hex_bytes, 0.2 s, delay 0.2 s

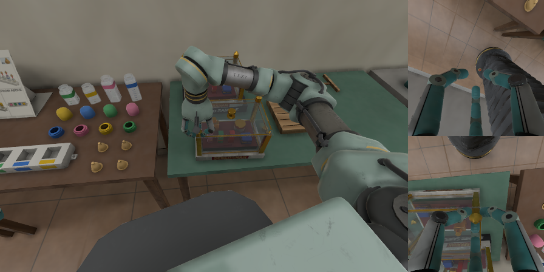R -19 465 384, 1 100 0, -87 0 49, 20, tips 0 -18 145, 15 8 146, -17 8 146. L -418 365 66, 0 100 0, 46 0 89, 34, tips 0 25 146, 21 -13 147, -22 -13 147. Base. Camera 638, 0 79 62, 100 0 0

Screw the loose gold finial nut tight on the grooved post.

800800800800800800D4A80077D82989382C837768861846800800800800800800C26800800800800800800800800800800800800
